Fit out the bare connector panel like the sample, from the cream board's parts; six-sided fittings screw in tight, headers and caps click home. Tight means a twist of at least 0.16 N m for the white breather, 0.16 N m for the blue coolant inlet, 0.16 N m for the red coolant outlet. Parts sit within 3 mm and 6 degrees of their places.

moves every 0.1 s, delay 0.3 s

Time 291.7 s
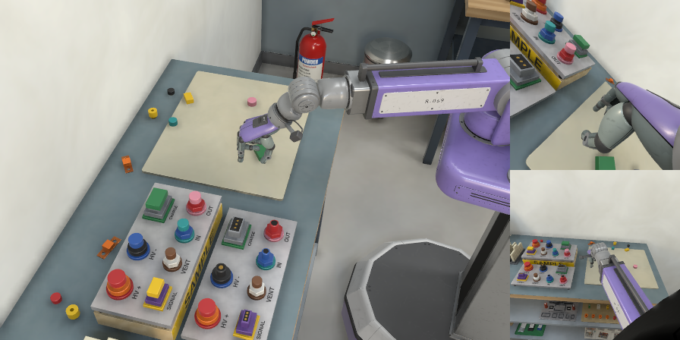C546 R500745504496600499400496501023t515519622i515576623m506536587r491531578l482532570e555697512

R503511567501500499500
R503512562501500499500
R502512554
R502512543500500499500
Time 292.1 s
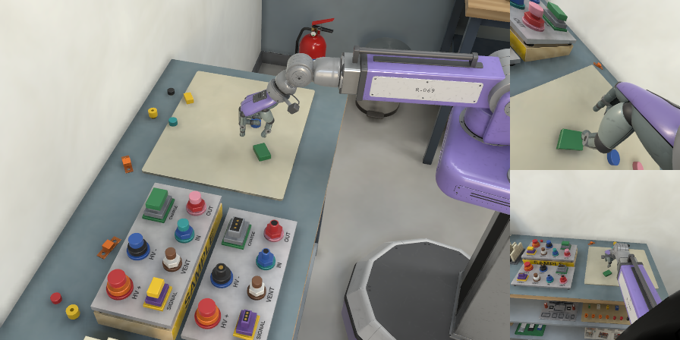C546 R500749528498600500400498501023t515519622i515576623m506536587r491531578l482532570e554699529

R502512533
R502511520501500499500
R501509510
R501504504
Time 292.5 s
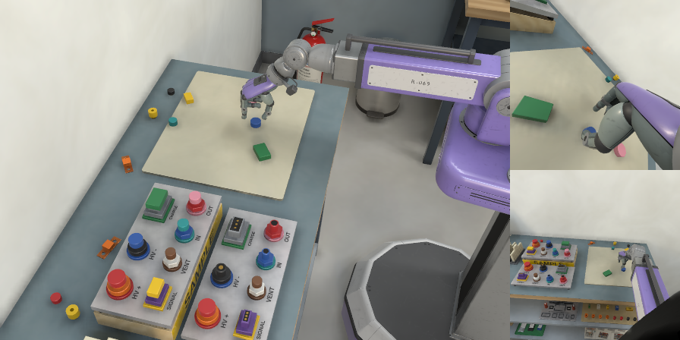C546 R501755553499600499400499500023t515519622i515576623m506536587r491531578l482532570e553704550

hold
hold
hold
hold
